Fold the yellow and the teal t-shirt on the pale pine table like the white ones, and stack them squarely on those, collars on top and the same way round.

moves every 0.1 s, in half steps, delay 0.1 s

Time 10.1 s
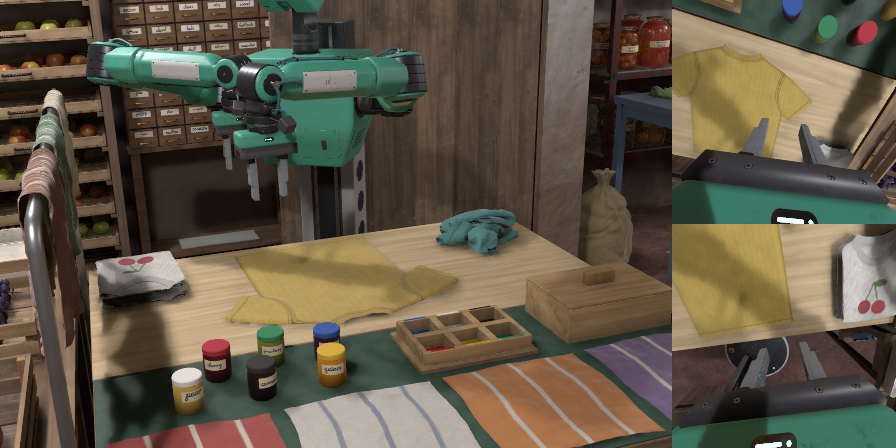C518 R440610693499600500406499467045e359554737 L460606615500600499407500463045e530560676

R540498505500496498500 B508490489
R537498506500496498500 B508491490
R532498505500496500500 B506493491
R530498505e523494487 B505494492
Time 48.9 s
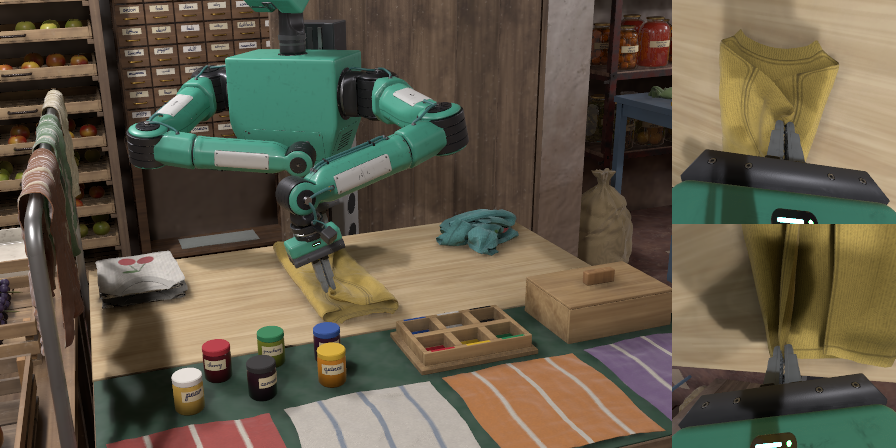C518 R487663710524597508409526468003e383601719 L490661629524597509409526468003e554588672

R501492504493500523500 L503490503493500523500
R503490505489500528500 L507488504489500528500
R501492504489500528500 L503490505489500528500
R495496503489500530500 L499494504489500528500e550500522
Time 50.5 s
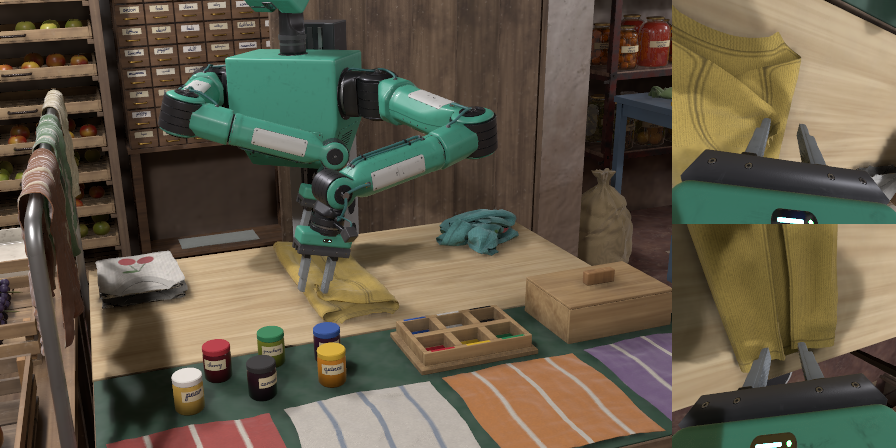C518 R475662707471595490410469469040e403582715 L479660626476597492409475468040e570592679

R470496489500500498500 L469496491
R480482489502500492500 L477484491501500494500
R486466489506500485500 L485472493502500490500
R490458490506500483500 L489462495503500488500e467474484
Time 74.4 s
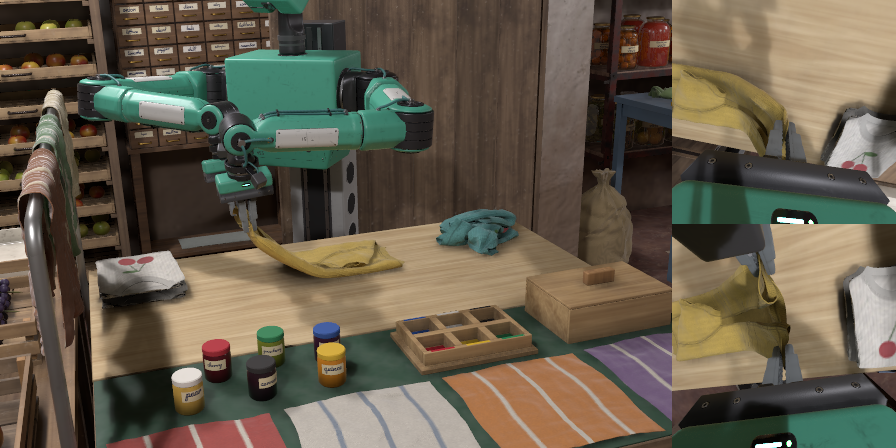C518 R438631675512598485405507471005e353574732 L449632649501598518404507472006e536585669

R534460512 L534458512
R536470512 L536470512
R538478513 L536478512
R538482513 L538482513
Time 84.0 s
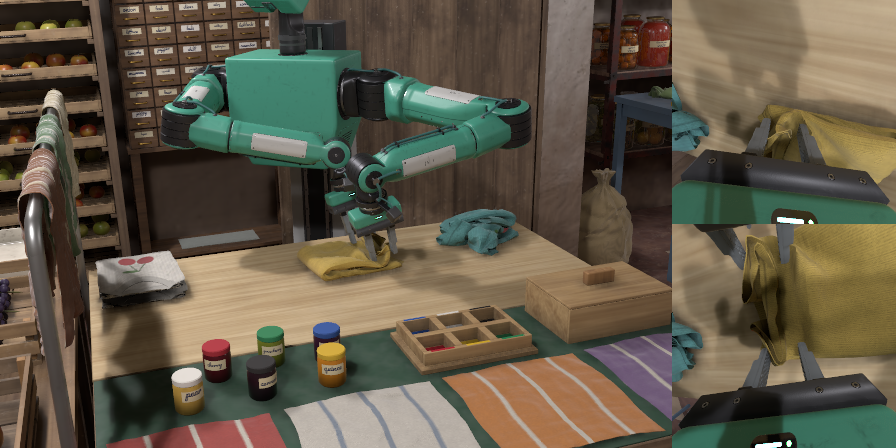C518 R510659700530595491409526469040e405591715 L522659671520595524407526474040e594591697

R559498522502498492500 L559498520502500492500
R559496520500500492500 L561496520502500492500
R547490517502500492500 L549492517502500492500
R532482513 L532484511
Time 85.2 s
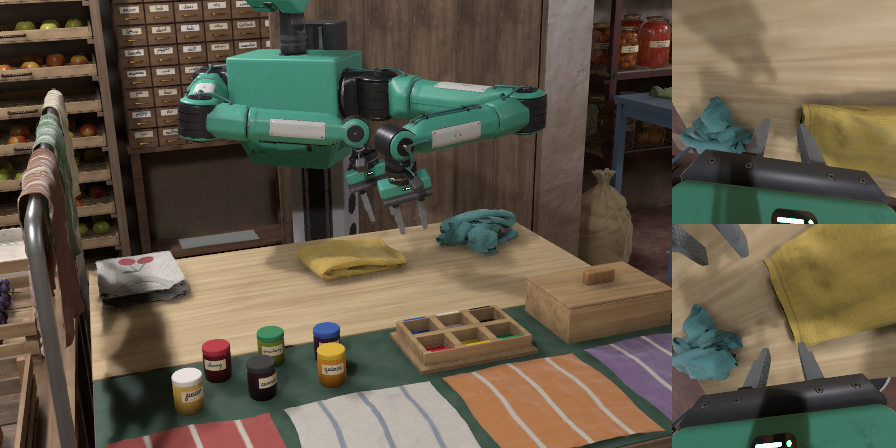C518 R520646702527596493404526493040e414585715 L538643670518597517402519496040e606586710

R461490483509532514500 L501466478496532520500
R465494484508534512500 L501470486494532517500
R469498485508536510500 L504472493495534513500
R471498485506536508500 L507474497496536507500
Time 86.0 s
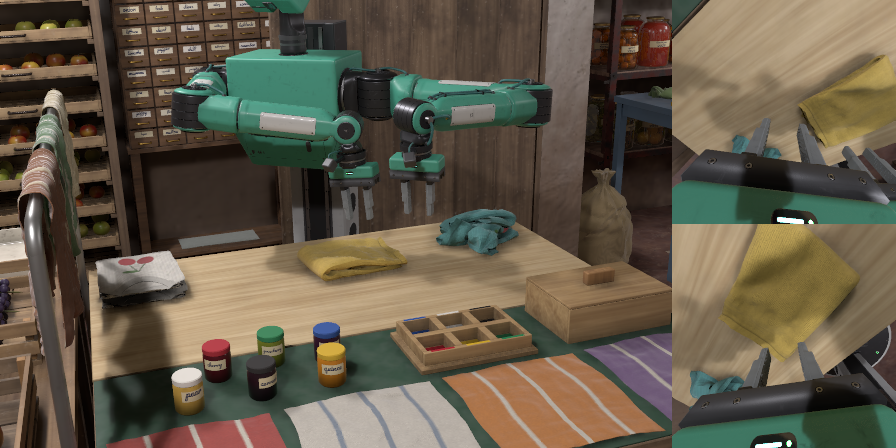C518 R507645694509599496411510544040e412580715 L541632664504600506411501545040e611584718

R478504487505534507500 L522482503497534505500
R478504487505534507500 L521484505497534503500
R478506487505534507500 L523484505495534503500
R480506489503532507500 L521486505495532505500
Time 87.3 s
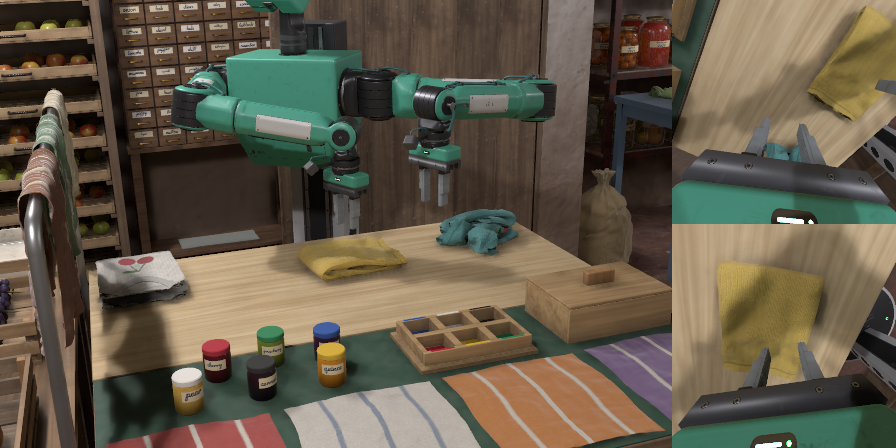C518 R499647689500600500435500576040e412579715 L549627664500600500435500576040e615584727

R487498493500504500500 L484496488500504500500 B497498507
R484498490500504500500 L481496485500504500500 B496498509
R480498487500504500500 L476498480500504500500 B495498511
R479498485500504500500 L473498475500506500500 B494497513
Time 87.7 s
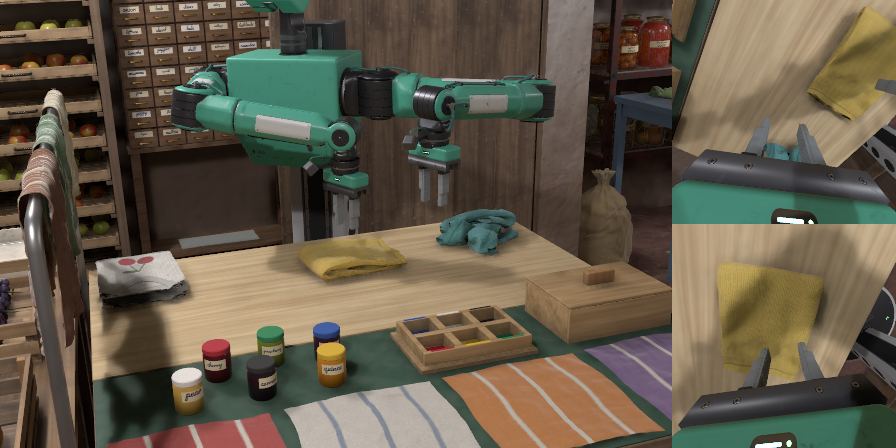C518 R499647688500600500435500576040e412579715 L548627664500600500435500576040e615584727

R475498482500506500500 L470498471500506500500e477498458 B493496515
R470498479500508500500 L464498469498506500500e475498455 B492496517
R466498478500508500500e492502498 L460498466498508500500e472494453 B491496518
R467498476500508500500e480506499 L459498462500508500500 B490496520
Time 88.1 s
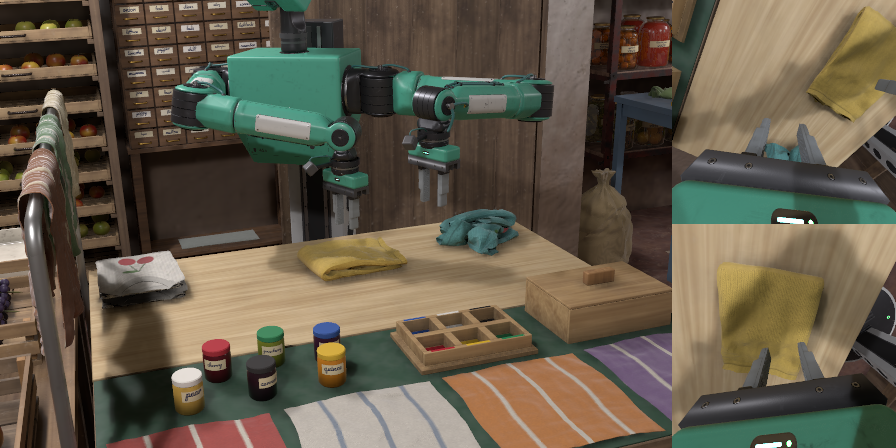C518 R499647688500600500436500577040e412578715 L548627664500600500436500576040e614584728

R465498474498508500500e478506499 L458494458500508500500 B490495521
R462498471498508500500e478500499 L454496457498508500500 B490495522
R460498470500508500500e478502499 L451498456498510500500 B489495523
R460496470500510500500 L449498455498510500500 B489495524
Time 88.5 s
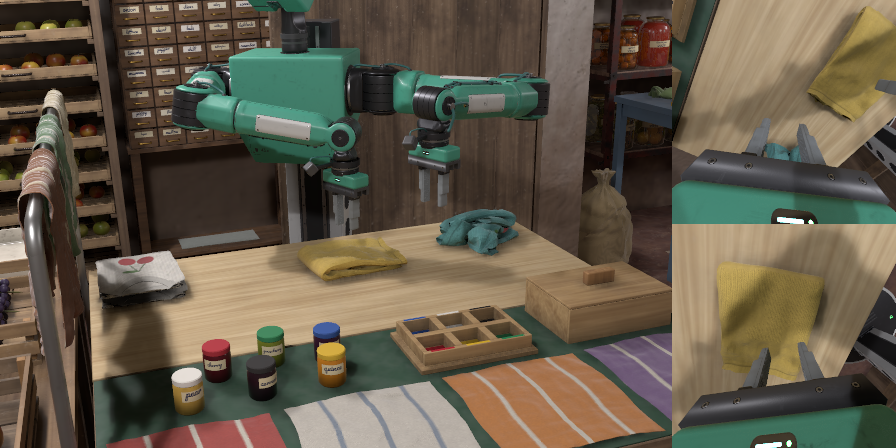C518 R499647688500600500435500576040e412579716 L548627664500600500436500577040e611583731

R460498470500510500500 L449498454500510500500 B488494525
R458498468500510500500 L449498454500510500500 B488494525
R456498467500510500500 L449498454500510500500 B488494524
R458498470498510500500 L449498454498510500500 B489495524
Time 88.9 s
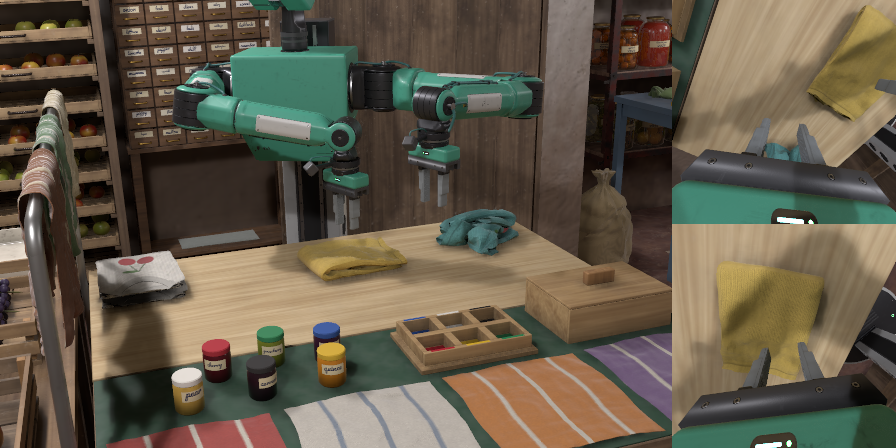C518 R499647688500600500435500576040e412579717 L548627664500600501436500577040e609582733

R460498470498510500500 L451498454498508500500 B489495524
R462498471500510500500 L453498454498508500500 B489495524
R462498471500510500500 L454498457500510500500 B489494523
R463498473500508500500 L454496461498510502500e458494458 B490495521
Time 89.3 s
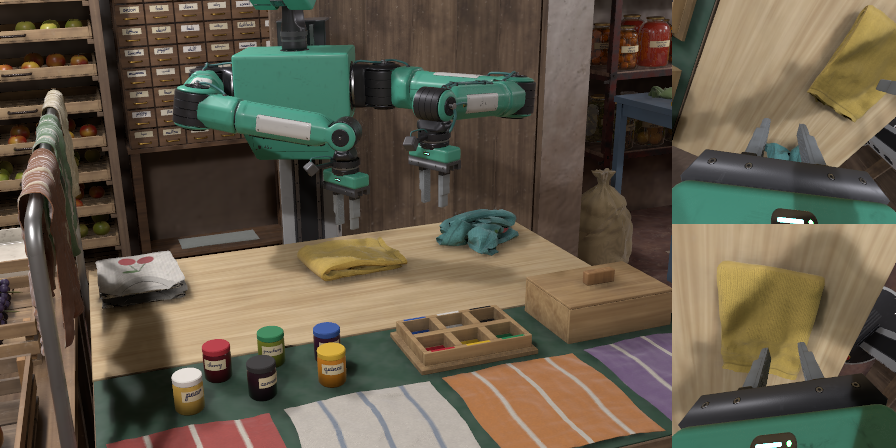C518 R500647689500600500436500577040e412579717 L549627664500600500436500576040e604583738

R465498474500508500500 L456496461498508500500 B491495520
R468498476500508500500 L461496464500506500500 B491496519
R472496479500506500500 L466498468500506500500 B492496517
R473498482500506500500 L467498472498506500500 B493497515
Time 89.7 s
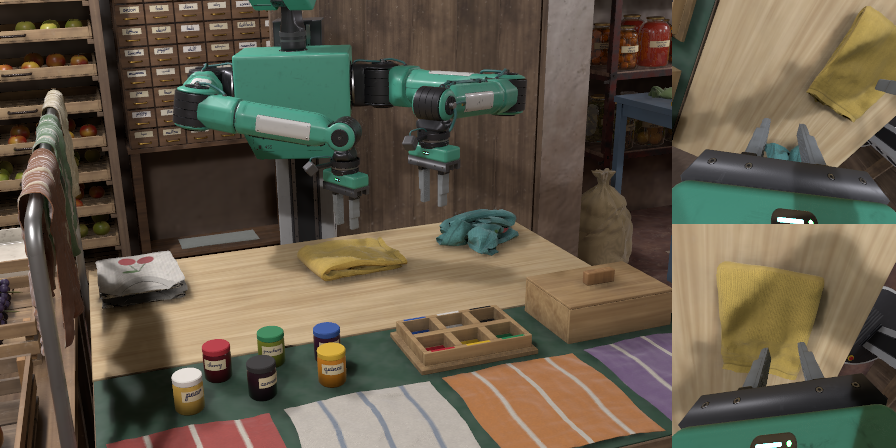C518 R499647689500600500436500576040e413579718 L549627664500600501435499576040e600582741

R477498484498506500500 L471496475498506500500 B494497514
R479500485 L474498478500504500500 B494498512
R484498490500502500500 L481498483500504500500 B495498509
R487498493500504500500 L486498489 B497498507
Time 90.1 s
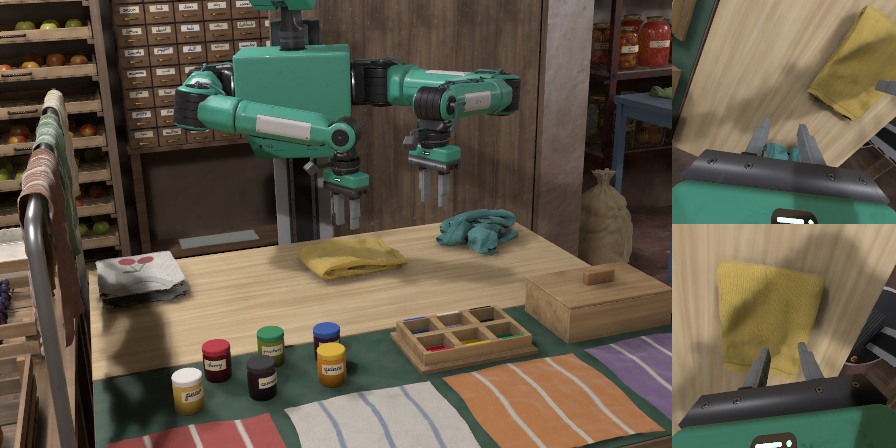C518 R500647689500600500435500576040e413579718 L549627664500600500435500576040e597582743

R491498496 L489496493498502500500 B498498505
R493498496 L493498496 B499499503
hold
L498498502500500500500
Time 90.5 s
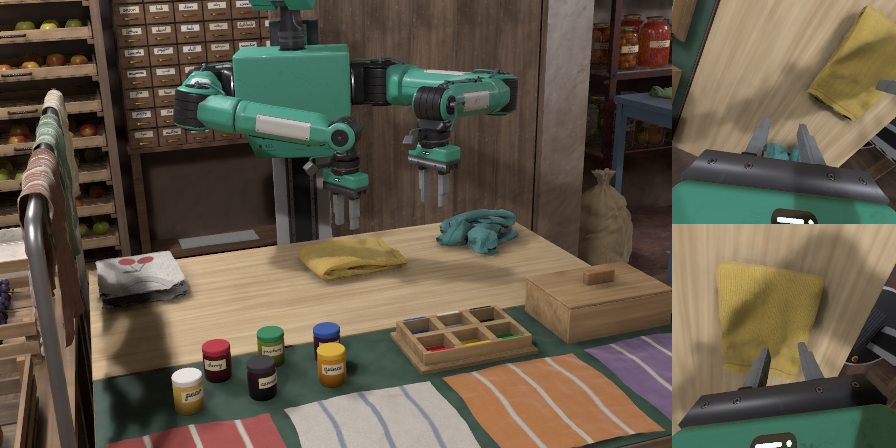C518 R499647688500600500435500576040e413579718 L549627664500600500435500576040e596582744

hold
hold
hold
R501498494500506500540
R503500486500512500540
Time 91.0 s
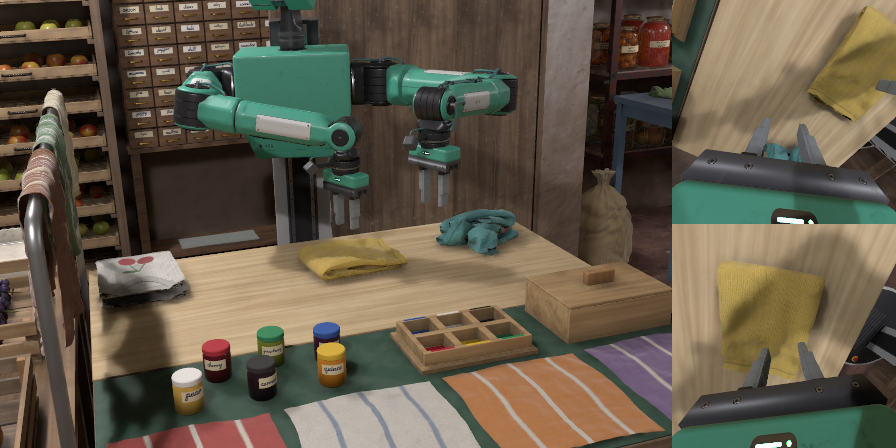C518 R500647688500600500435500576040e413579718 L549627664500600500435500576040e596582744

R506502481500518500540
R506506481500522500536
R506510481500524500500
R506514481498526500500
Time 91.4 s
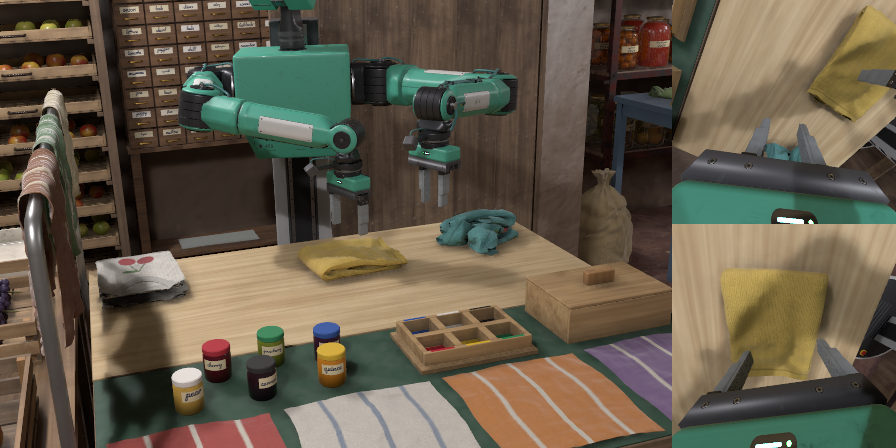C518 R501648684500600500447500585110e417581719 L549627664500600500435500576040e596582744

R506518485498526500500
R504524493500524500500
R500532498500520500500
R498538500500516500500
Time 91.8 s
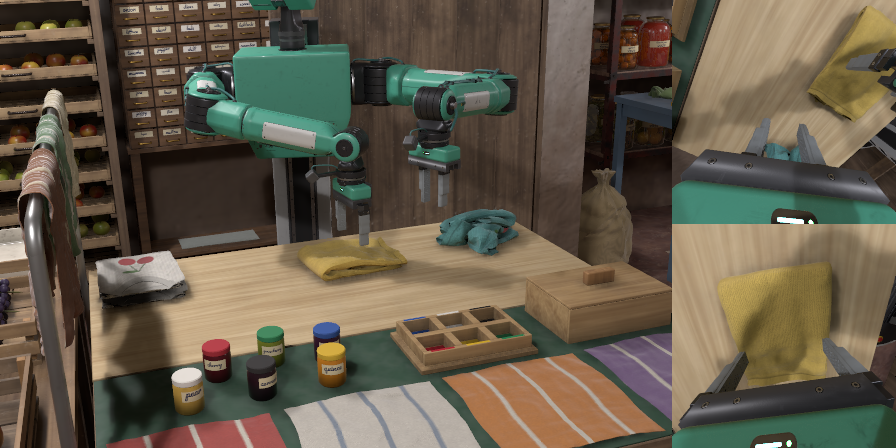C518 R502652681500600500461500592110e419583719 L549627664500600500435500576040e596582744

R498546502498512500500
R497546503498508498500
R497528503
R498508502500502500500
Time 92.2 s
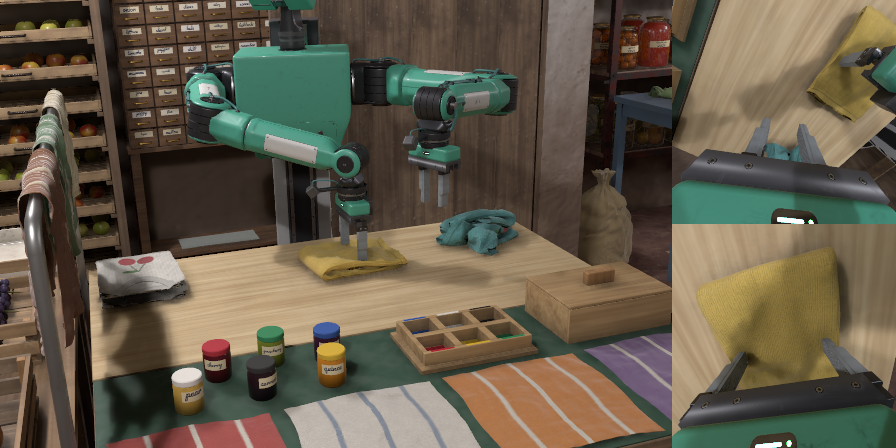C518 R502662681500600500471500596110e420589719 L549627664500600500435500576040e596582744

hold
hold
hold
hold
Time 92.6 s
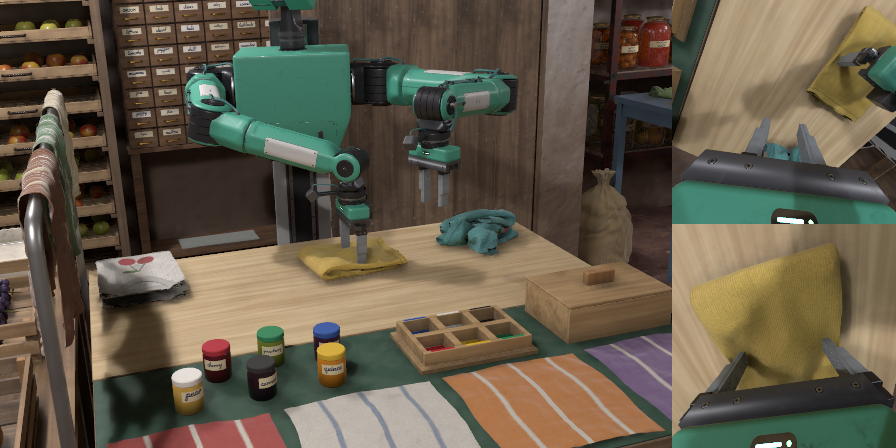C518 R502663681500600500471500596110e420589719 L549627664500600500435500576040e596582744

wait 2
R497500503
R497502503
hold
R500500502
R500500502
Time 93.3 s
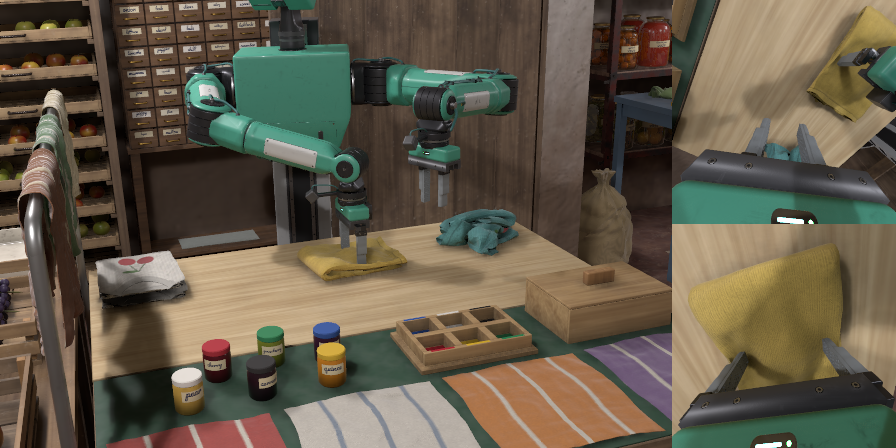C518 R502663681500600500471500596110e420589719 L549627664500600500435500576040e596582744

hold
R498500502
R498502502
hold
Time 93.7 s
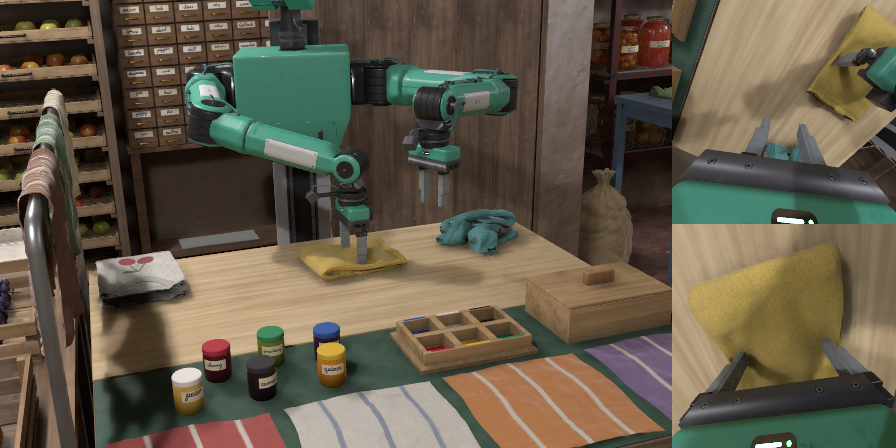C518 R502664681500600500471500596110e420589719 L549627664500600500435500576040e596582744

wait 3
R498500502
R498502502
hold
hold
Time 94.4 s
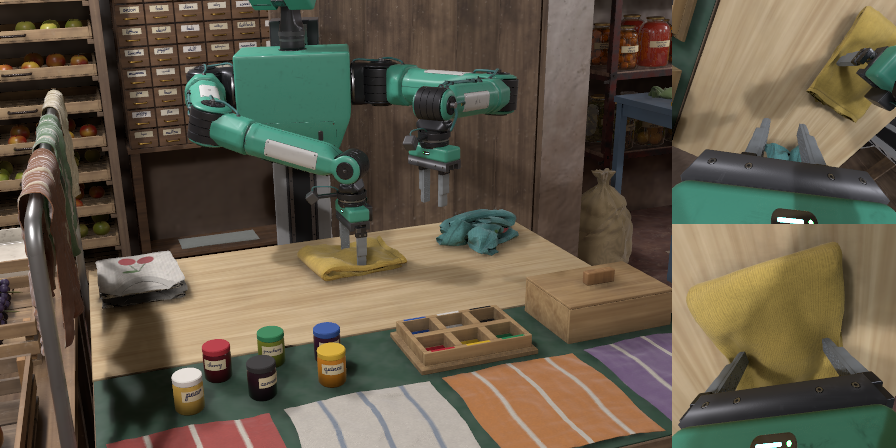C518 R502664681500600500471500596110e420590719 L549627664500600500435500576040e596582744

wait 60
R495500503500496500500
R489500502500488500500
R484500500500480500500
R480500499500478500500
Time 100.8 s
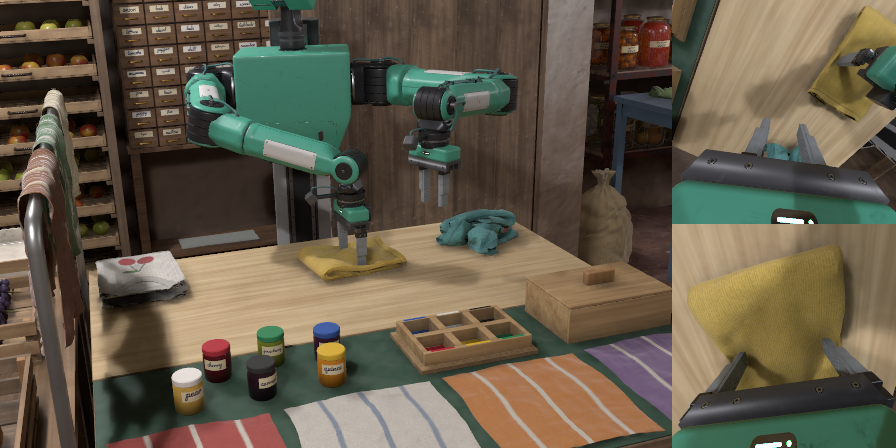C518 R501664681500600500466500594110e419590719 L549627664500600500435500576040e596582744

R478502499500476500500
R476502499500476500500
R474500498502476500500
R472500498502474500500
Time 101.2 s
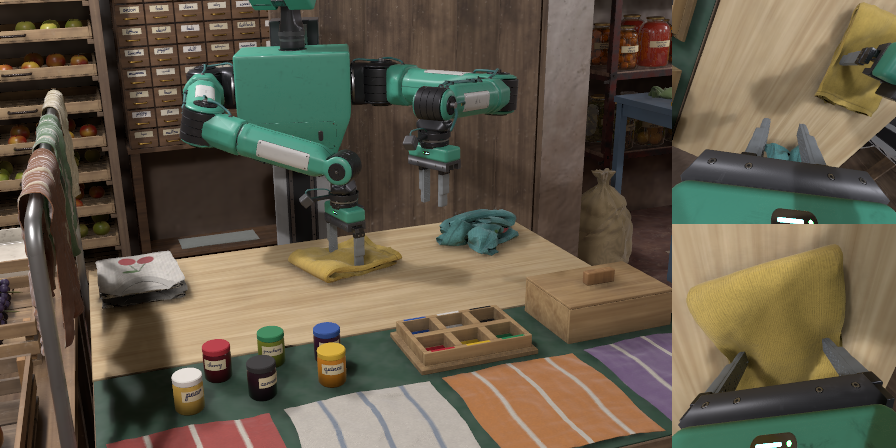C518 R497664680500600500448500586110e414589718 L549627664500600500435500576040e596582744

R472502498500472500500
R472502498500472500500
R469500499500472500500
R467502499500472500500
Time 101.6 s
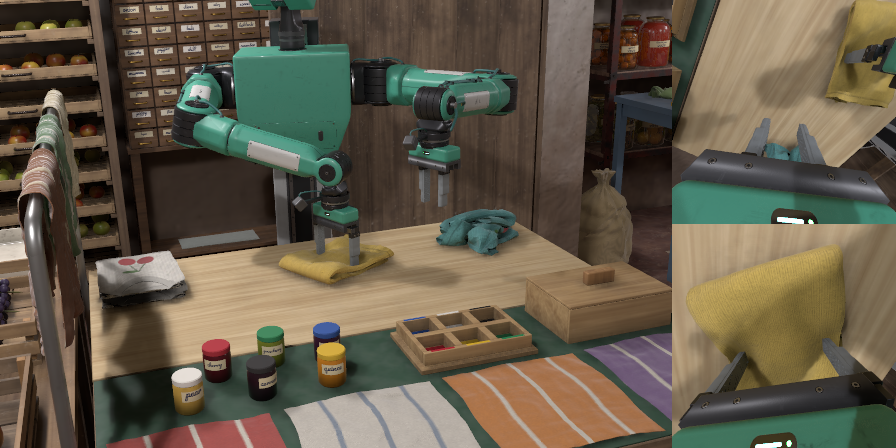C518 R492664679501600500432500574110e409589718 L549627664500600500435500576040e596582744

R464502498500470500500
R464502498502470502500
R462502497502468502500
R461502499500468500500
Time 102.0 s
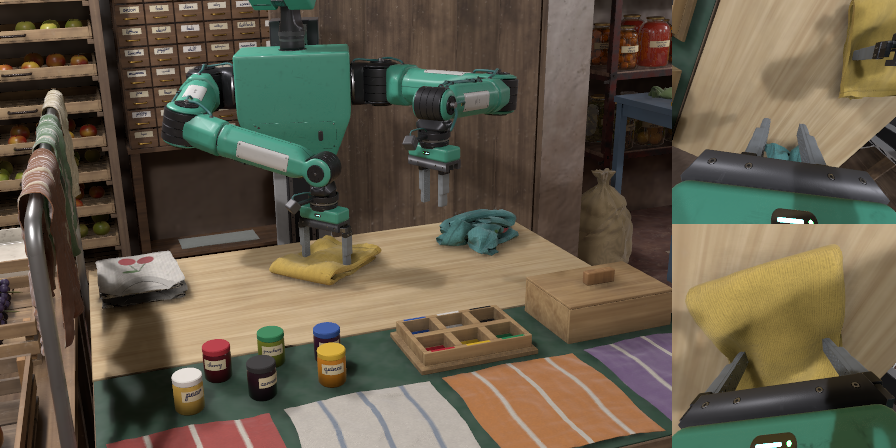C518 R485664679500600500418500557110e404589718 L549627664500600500435500576040e596582744

R457502498500468500500
R455502498500468500500
R453502498502466500500
R453502500502466500500
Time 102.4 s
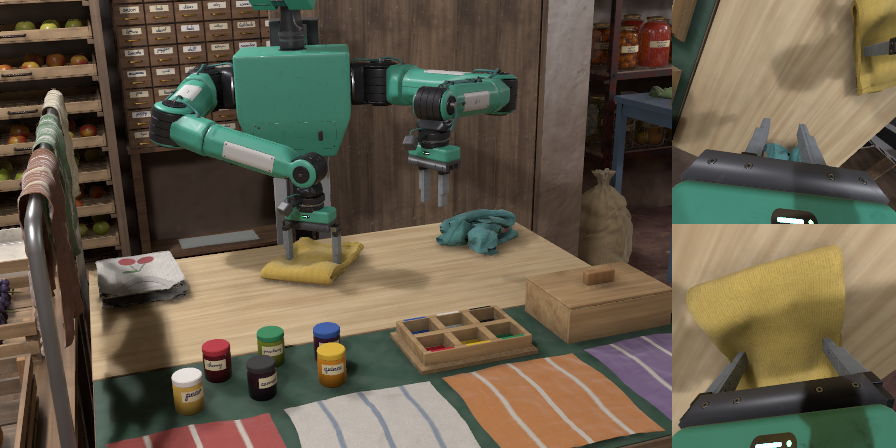C518 R477664678501600500407501537110e396589718 L549627664500600500435500576040e596582744

R451502501500466502500
R451502501500466502500
R451502501500466500500
R451502501502466500500
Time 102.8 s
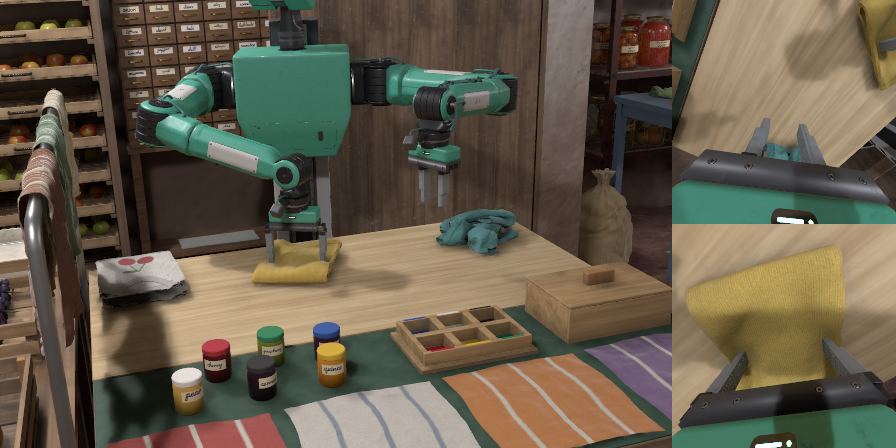C518 R469664677500600500401500516110e389588719 L549627664500600500435500576040e596582744

R450502503502468500500
R452504505500472500500
R449502509500474502500
R445502514500476502500
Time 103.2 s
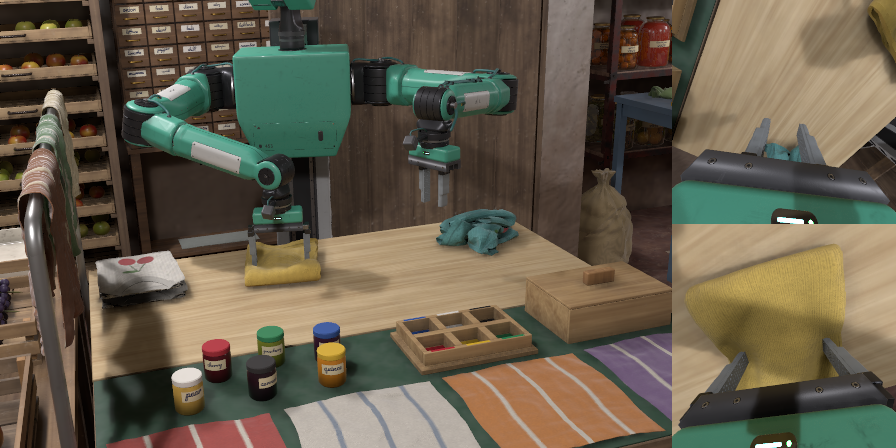C518 R458664678500600500400500492110e379587721 L549627664500600500435500576040e596582744

R446502521500478500500
R447502525502480500500
R453502528502480500500
R461502528500482500500
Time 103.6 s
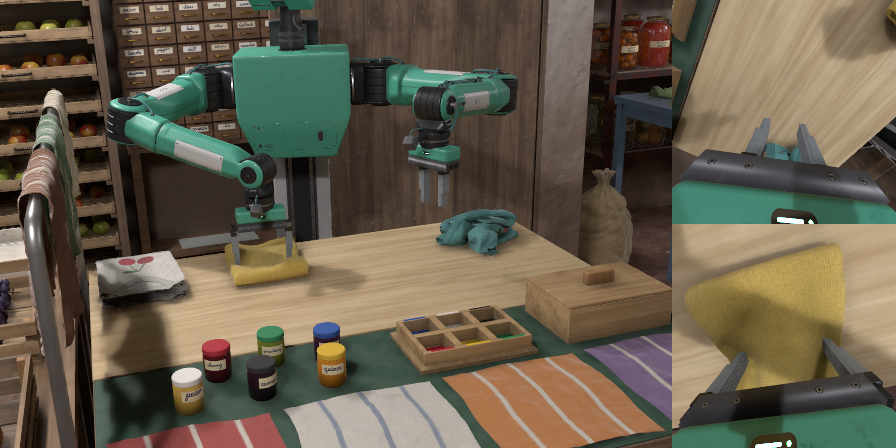C518 R449664681500600500402500479110e371587723 L549627664500600500435500576040e596582744

R469502530500486502500
R474502531
R478502532502498500500
R480502532
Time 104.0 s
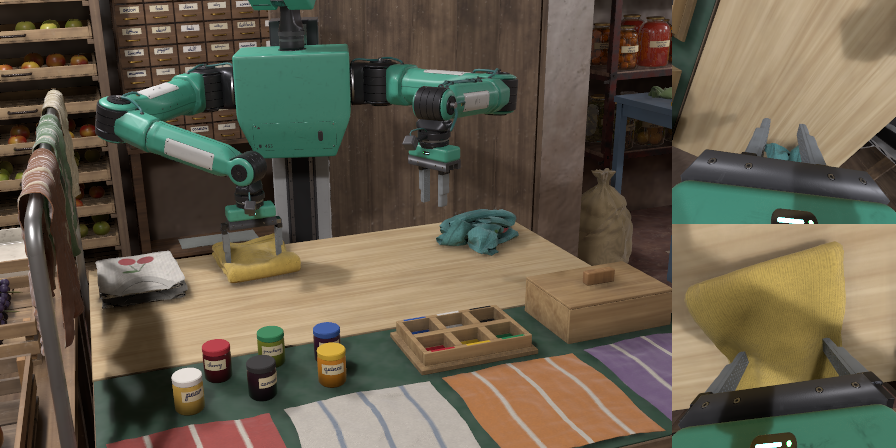C518 R443664688500600500404500471110e362586727 L549627664500600500435500576040e596582744

R482502535
R484502535
R484502535
R486502536
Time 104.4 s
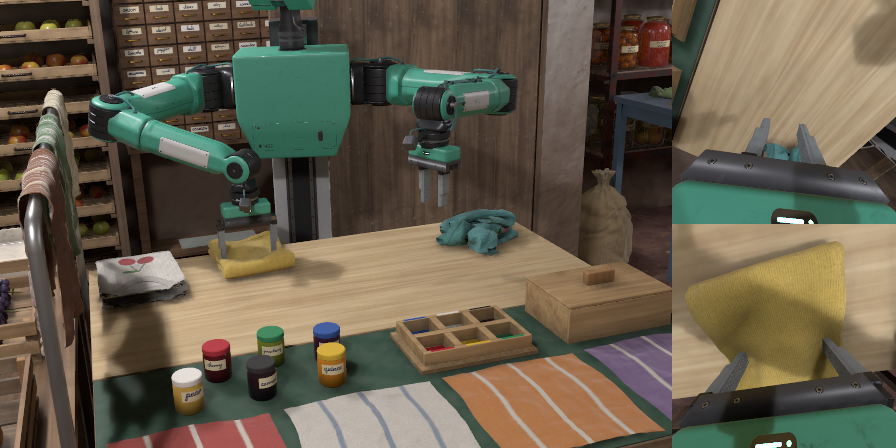C518 R440664694500600500404500471110e357586729 L549627664500600500435500576040e596582744

R488502534
R490502535
R492502527
R494502515
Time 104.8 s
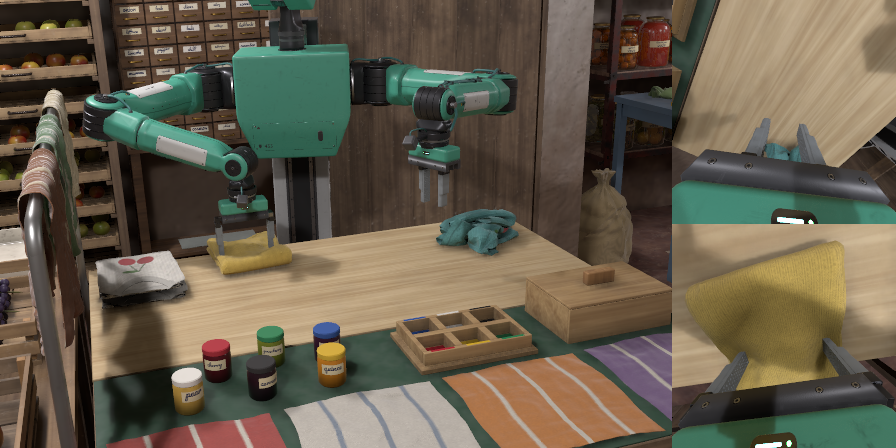C518 R438664700500600500404500471110e354586731 L549627664500600500435500576040e596582744

hold
R499502504
hold
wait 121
R499492504 L495494503498508502540
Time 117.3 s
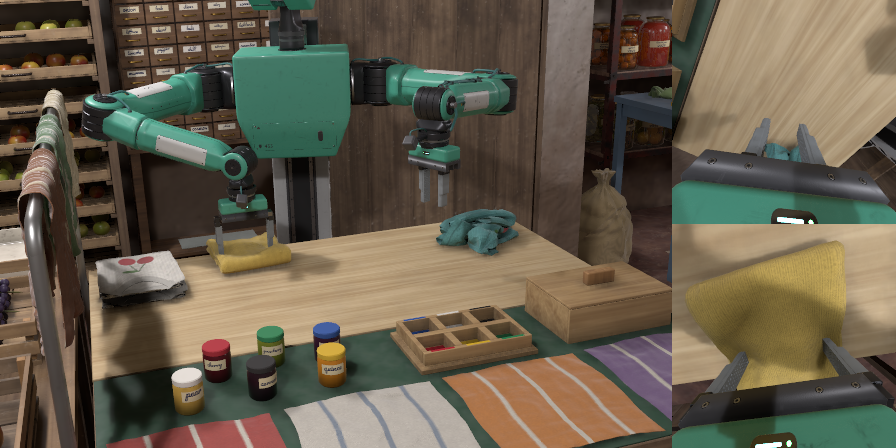C518 R438664700500600500404500471110e354586731 L549627664500600500435500576040e596582744

R499480504 L490490506497514505540
R497472503 L486490509494518507540
R497470503 L484490509494518507540
R497468503 L479490512494520507527
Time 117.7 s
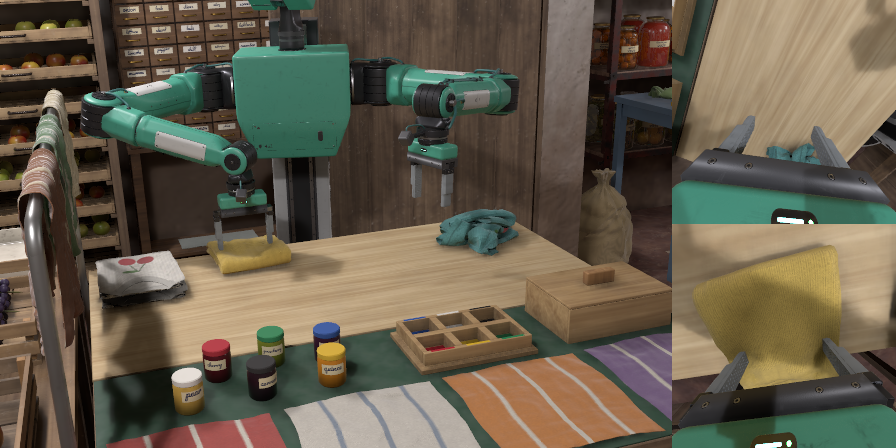C518 R438660701500600500404500471110e353583731 L546625665496600497445501583103e598582745

R498466502 L477490513494520507500
R497464503 L472492516494520507500
R495464503 L469492518494522509500
R495462503 L465492519494522509500
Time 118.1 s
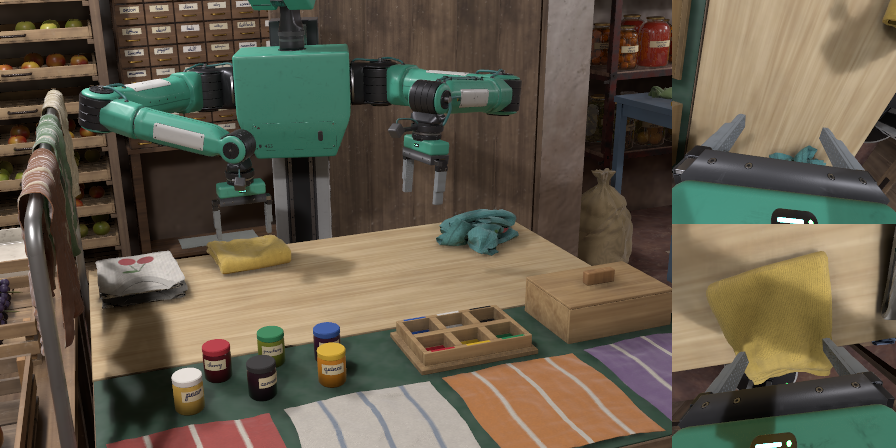C518 R437653701500600500404500471110e352580732 L541624668490599493458502591110e599583747

R495462505 L463494520494522509500
R494460507 L458496521492518508500
R490458508500502500500 L451498524490514510500
R480456516500504500500 L443498526488508509500e503502503
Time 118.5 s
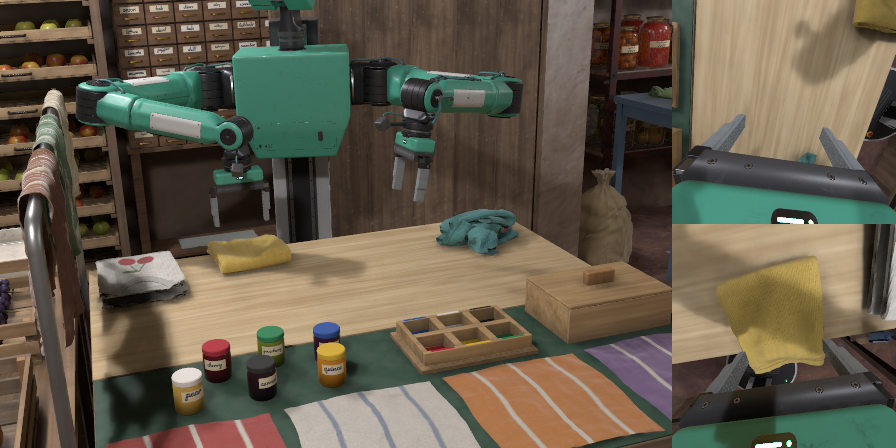C518 R436646702500600500404500471110e351577733 L533623671483598490469505595110e600584748

R472452524500506500500e475472521 L431500532487504511500
R462448532500506500500 L420500537485502511500
R454446539502506500500 L413502542485502513500
R447448545502506500500 L406502542485502513500
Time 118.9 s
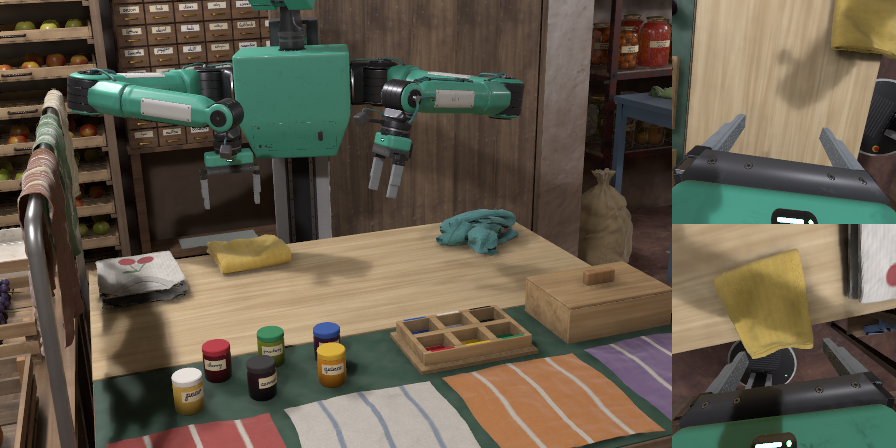C518 R430636707500600500403500475110e345572738 L518624678476595481472512595110e601585748

R442450546500506500500 L401502545485502511500
R439452550500506500500 L399504549485502511500
R439456550500506500500 L403504550485504513500e474514478
R444466547502506500500 L409506549485504513500e474510478
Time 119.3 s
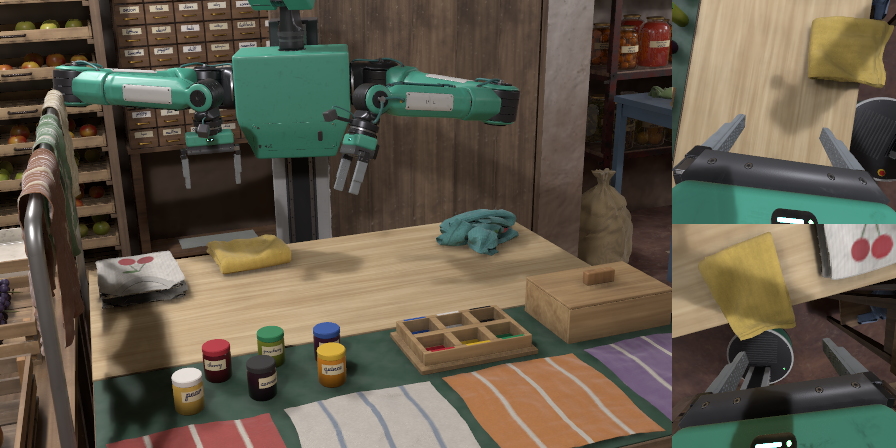C518 R416624718500600500402500480110e330567752 L495625688466589469472522594110e596589744

R445474543502506502500 L417506549483502511500
R446480539502506502500 L423506548480504506500
R444480539500506500500 L428506547479504501500
R442484540500504500500e458506566 L429508550477504501500
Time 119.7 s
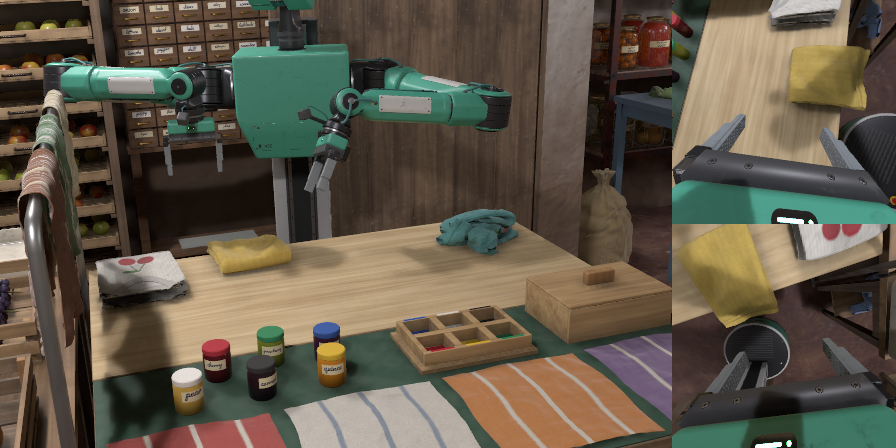C518 R404620726500600500401500484110e320568764 L478627697462583458473533590110e589592738

R439486542500504500500e459508571 L431510550475504501500
R442486538500504500500e464510570 L436510549476504499500
R445488535500504500500 L439512550476502499500
R450490532502506500500 L442514548476502499500
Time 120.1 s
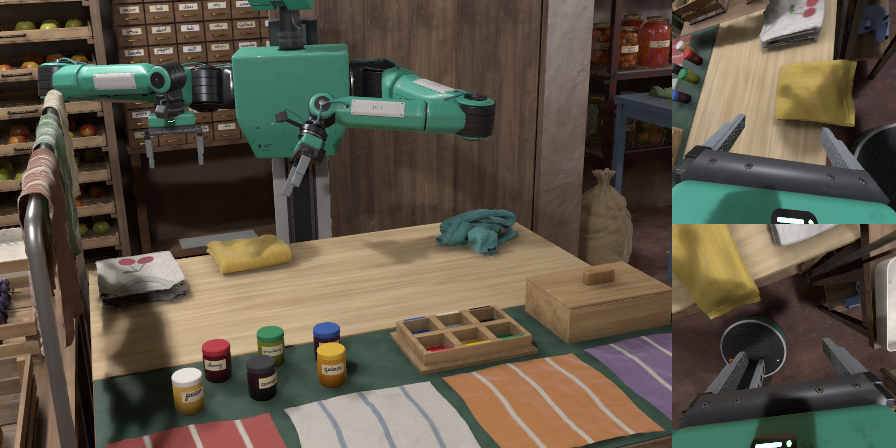C518 R391617734500600500401500487110e312570780 L464629707461574445475549584110e577595731

R459492528 L447514545478504499500
R471492520500504502500 L451516542478504499500
R482494514500504502500 L458518540478504499500
R492496508 L462522539478502497500
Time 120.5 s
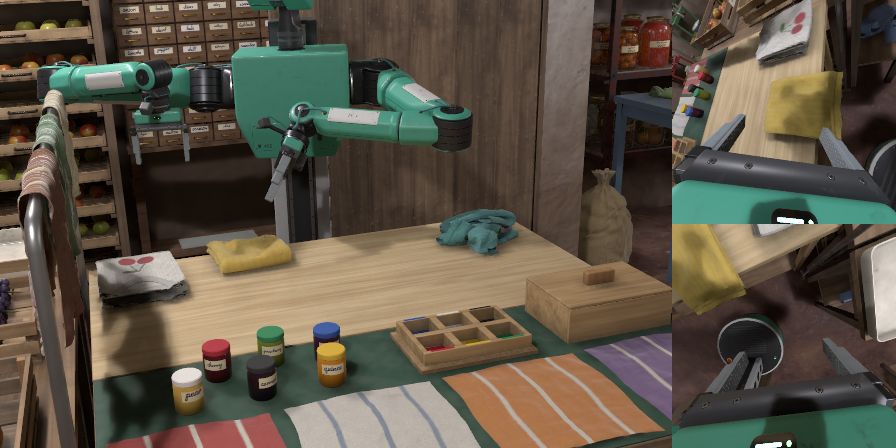C518 R384616738500600500400500490110e308573788 L453633715461565434478562575110e563601725

L467524536479500495500e432522483
L470528534479500495500e431520486
L470532534479500495500
L474536531479500495500
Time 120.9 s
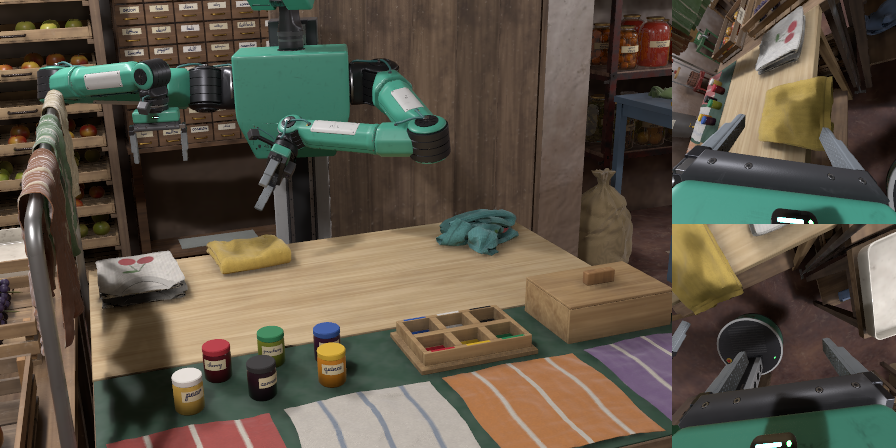C518 R384616738500600501400500491110e308573789 L446639722463555425480574564110e548606722

L477538528479500493500
L482538525481502494500
L485538521480502496500
L492536517482500496500
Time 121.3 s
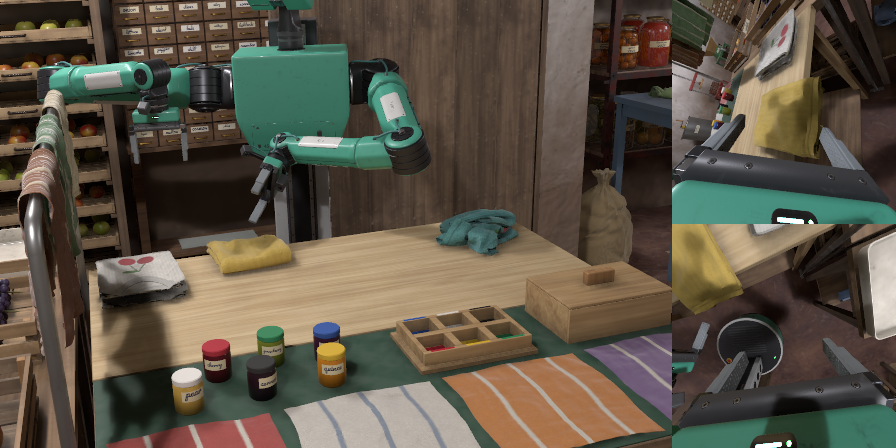C518 R384616738500600501400500491110e308573789 L441647727465545418484583553110e537613722

L497536514485500494500e466516505
L497536512487500495500e473512502
L498534508486500497500
L501534506488500497500
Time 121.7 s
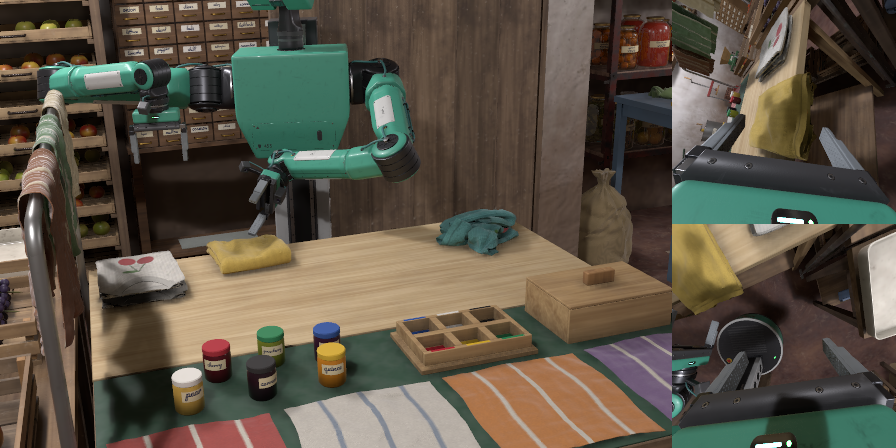C518 R384616738500600501400500491110e308573789 L440655729466537414487589544110e531616723

L503534507488500497500
L503534505490500498500
L502530502491500496500
L502518502
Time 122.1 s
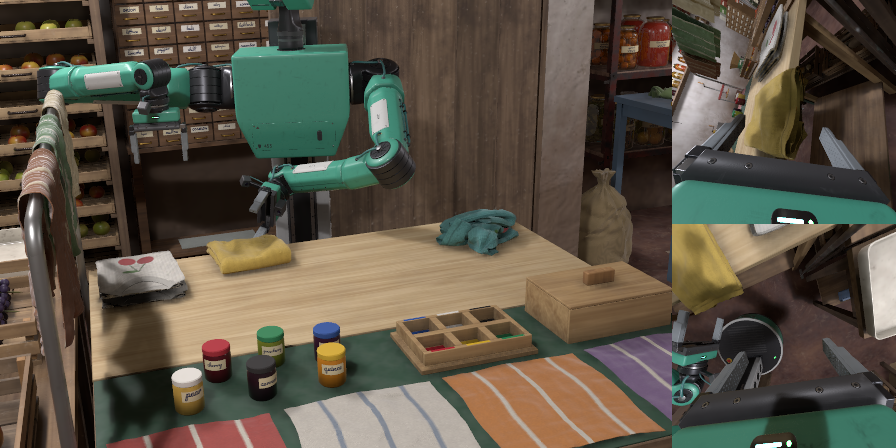C518 R384616738500600501400500491110e308573789 L440662730467531411489592537110e528621724

L502506502498500500500
L502500502
hold
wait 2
R503498503
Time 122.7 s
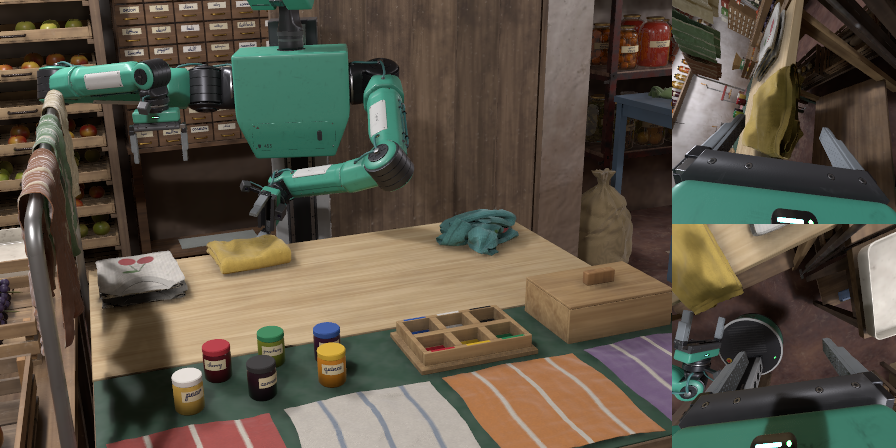C518 R384616738500600501400500491110e308573789 L440663730467531411489593536110e528621725

R505498503 L504498501
hold
R504498501
hold
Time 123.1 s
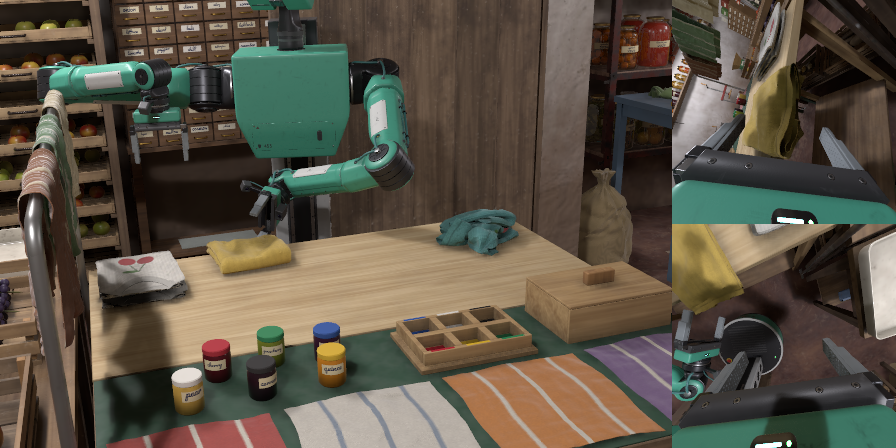C518 R384616738500600501400500491110e308573788 L440663730467531411489593536110e528621725

hold
L500510498e498498500
L498520491e498500500
L495520485
L493514478
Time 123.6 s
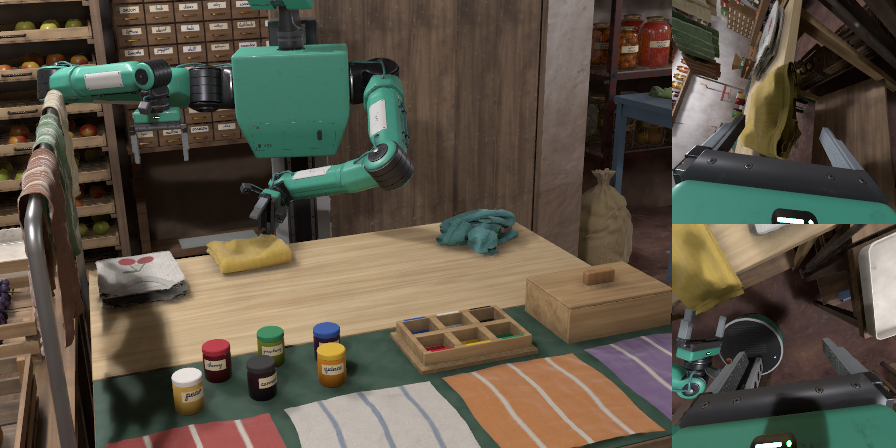C518 R384616738500600501400500491110e308573788 L440666728467531411489593536110e528621725

L491506469
L488502462
L487500460
L487500460e501484494
